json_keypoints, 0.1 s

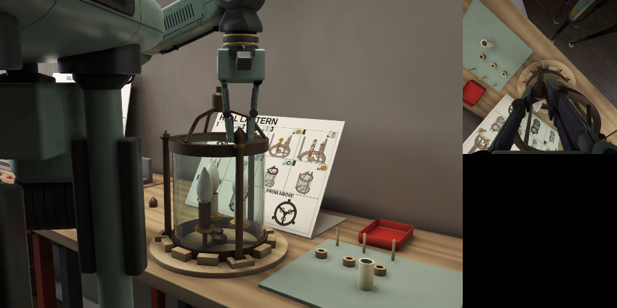R 391 -268 272, 0 0 -100, -18 98 0, 23. Base. Camera -378 -348 367, 98 12 -18, 12 -99 0
{"arm": {"points": [391.3, -268.4, 391.9, 395.3, -289.2, 271.8, 387.7, -246.8, 272.0]}, "base": [0.0, 0.0, 0.000]}

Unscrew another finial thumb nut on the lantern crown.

{"arm": {"points": [391.4, -267.4, 392.4, 403.7, -282.7, 272.5, 379.3, -253.2, 272.3]}, "base": [-0.2, 0.1, 0.000]}
